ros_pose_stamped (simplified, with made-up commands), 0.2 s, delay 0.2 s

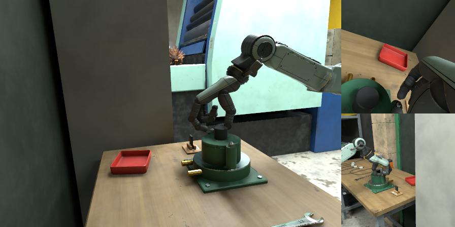R 695 34 913, 4 10 -99, 91 -40 -1, 7, tips 22 37 128, 24 75 131, 8 53 84, -14 50 74. Camera 896 643 1110, -14 -97 -21, -99 15 -5
pose: {position: {x: 0.6946, y: 0.0339, z: 0.9127}, orientation: {x: -0.837, y: -0.545, z: -0.045, w: 0.033}}
gripper: {position: 0.0075}
thumb: {thumb_x: 0.0221, thumb_y: 0.0373, thumb_z: 0.1284}
index: {index_x: 0.0239, index_y: 0.0751, index_z: 0.1308}
middle: {middle_x: 0.0084, middle_y: 0.0526, middle_z: 0.0839}
ring: {ring_x: -0.0136, ring_y: 0.0502, ring_z: 0.0744}

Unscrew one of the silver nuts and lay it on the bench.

pose: {position: {x: 0.6937, y: 0.0333, z: 0.9122}, orientation: {x: -0.957, y: -0.286, z: -0.051, w: 0.016}}
gripper: {position: 0.0013}
thumb: {thumb_x: 0.0222, thumb_y: 0.0415, thumb_z: 0.1284}
index: {index_x: 0.0239, index_y: 0.0702, index_z: 0.1308}
middle: {middle_x: 0.0079, middle_y: 0.0524, middle_z: 0.0885}
ring: {ring_x: -0.0136, ring_y: 0.0479, ring_z: 0.0796}
